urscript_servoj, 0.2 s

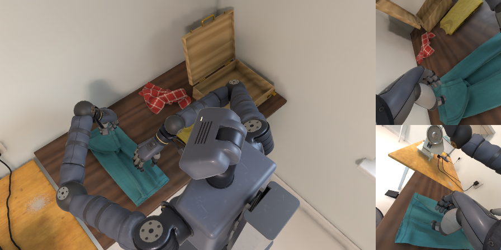R joints 61 43 -80 130 58 -51 16, 366 4 98, 2 15 -99, 31 94 15, 28, tips 15 25 124, 21 68 125, 4 69 125, -13 69 121, -27 71 109. L joints 72 16 -69 70 82 -74 -47, 604 8 115, 15 17 -97, 4 98 18, 28, tips 15 -26 124, 21 -68 125, 4 -68 125, -13 -69 121, -28 -71 109. Torso joints 634. Base. Camera -130 365 1266, 36 -44 -82, -73 -68 4
servoj([1.0568, 0.7428, -1.3911, 2.2661, 1.0085, -0.8902, 0.2709]) # right
rq_move(180) # right
set_thumb([0.015, 0.025, 0.124]) # right
set_index([0.021, 0.068, 0.125]) # right
set_middle([0.004, 0.069, 0.125]) # right
set_ring([-0.013, 0.069, 0.121]) # right
set_little([-0.027, 0.071, 0.109]) # right
servoj([1.2649, 0.2790, -1.1982, 1.2256, 1.4286, -1.2999, -0.8185]) # left
rq_move(181) # left
set_thumb([0.015, -0.026, 0.124]) # left
set_index([0.021, -0.068, 0.125]) # left
set_middle([0.004, -0.068, 0.125]) # left
set_ring([-0.013, -0.069, 0.121]) # left
set_little([-0.028, -0.071, 0.109]) # left
set_torso([0.634])
set_base([0.000, 0.000, 0.0000])

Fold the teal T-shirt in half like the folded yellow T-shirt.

servoj([1.0996, 0.7589, -1.3864, 2.2315, 1.0489, -0.9067, 0.2911]) # right
servoj([1.2456, 0.3205, -1.1729, 1.2414, 1.4266, -1.2668, -0.7650]) # left
set_thumb([0.015, -0.025, 0.124]) # left
set_base([0.000, 0.000, -0.0002])
